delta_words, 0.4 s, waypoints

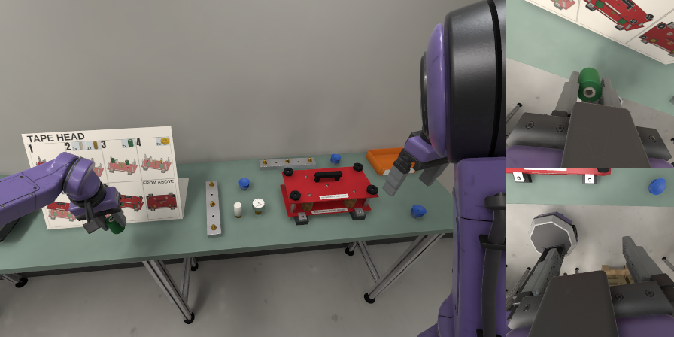R 357 388 365, 0 100 0, 95 0 30, 94. L -382 545 365, -3 99 10, 96 0 29, 33. Base. Head -17 43. Camera 648, 0 68 73, 100 0 0

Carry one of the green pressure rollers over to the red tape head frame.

R right 0 L right 19 up 84 near 58 tipaway 0 close 33 B500500500
